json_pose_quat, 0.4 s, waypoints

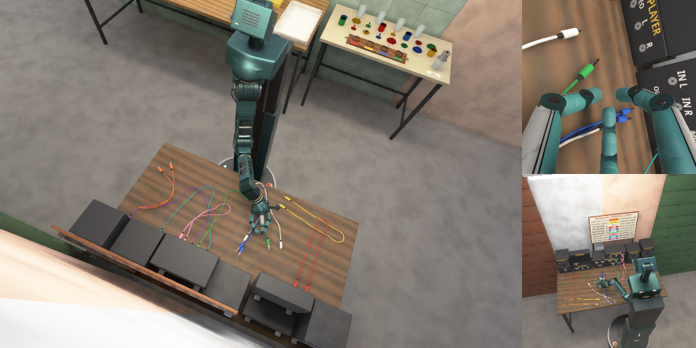R 464 285 66, 73 42 -53, 66 -62 43, 22, tips 0 -20 152, 16 10 152, -17 10 153. Base. Camera 870 305 1374, -47 -10 -88, -39 91 11
{"arm": {"position": [0.464, 0.285, 0.066], "rotation": [0.001, 0.757, 0.438, 0.484], "gripper": 0.022, "thumb": [0.000, -0.020, 0.152], "index": [0.016, 0.010, 0.152], "middle": [-0.017, 0.010, 0.153]}, "base": [0.000, 0.000, 0.000]}

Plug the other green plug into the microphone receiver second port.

{"arm": {"position": [0.447, 0.300, 0.047], "rotation": [-0.014, 0.753, 0.461, 0.470], "thumb": [0.000, -0.020, 0.151], "index": [0.017, 0.009, 0.152]}}
